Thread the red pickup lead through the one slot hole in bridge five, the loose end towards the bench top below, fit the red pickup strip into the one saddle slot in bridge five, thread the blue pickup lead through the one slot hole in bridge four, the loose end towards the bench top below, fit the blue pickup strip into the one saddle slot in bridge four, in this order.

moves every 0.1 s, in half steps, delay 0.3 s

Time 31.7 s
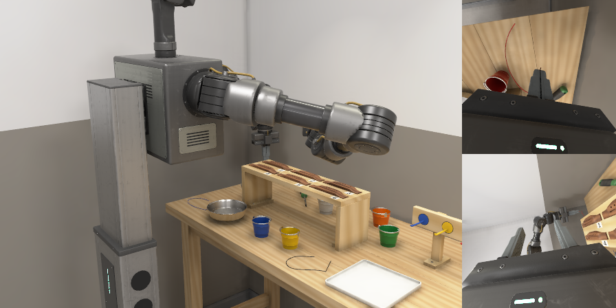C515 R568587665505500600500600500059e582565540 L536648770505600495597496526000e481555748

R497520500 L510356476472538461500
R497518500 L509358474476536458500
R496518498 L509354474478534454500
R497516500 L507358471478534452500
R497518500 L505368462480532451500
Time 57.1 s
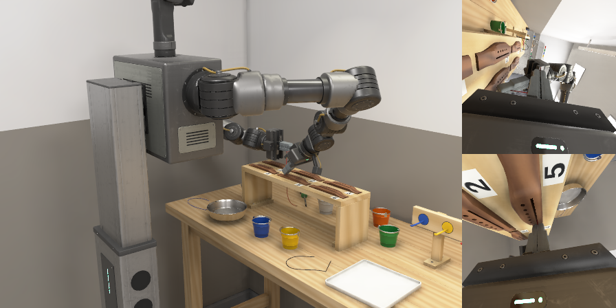C515 R545633676452571552426500433006e586547587 L557614684567500426500400500000e453589754

R516484484501496494500 L500502500
R535466463502490489500e507470458 L500504500
R547456452503478476500e506448457 L499506498
R548458454502464462500e497434482 L499508498501500502500
R545462463502450450500e492428503 L499512498
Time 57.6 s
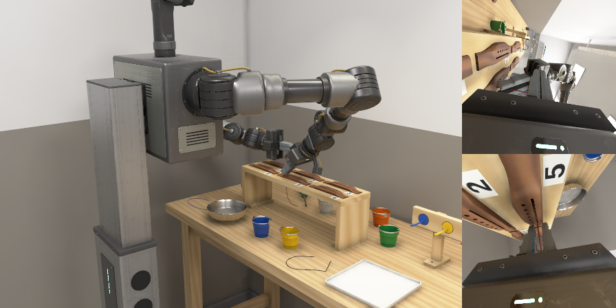C515 R546632675452571552426500432014e586546587 L557614684567499426500400500000e453589754

R544466469501442446500e488426514 L500514503
R538466474499438447500e483430524 L500514503
R534468476498434448500e480434531 L500512500
R521470488494430450500 L500510497
R504474502491430452500 L500506500
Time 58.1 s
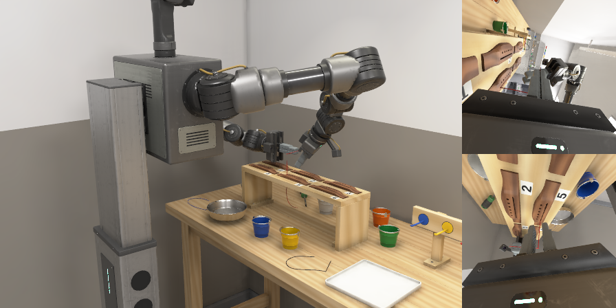C515 R557623666462583541453521414014e586532582 L557616683567500426500400500000e453590754

R485478520487430458500 L500504503
R473482531484430460500e447454603 L498502504
R468488537482428464500
R465494537481430467500
R459502543483442475500
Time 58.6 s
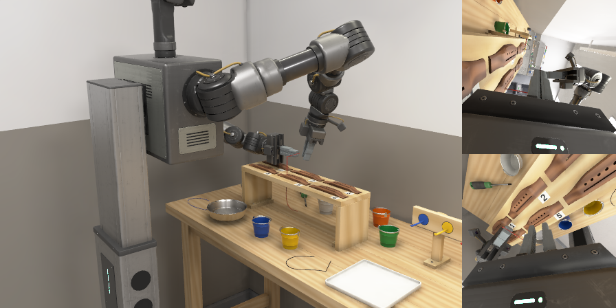C515 R561616664481596521515524404014e578517595 L557618683567500426500400500000e453591753

R452508550486458483500
R462508539491476491500
R481506521
hold
hold
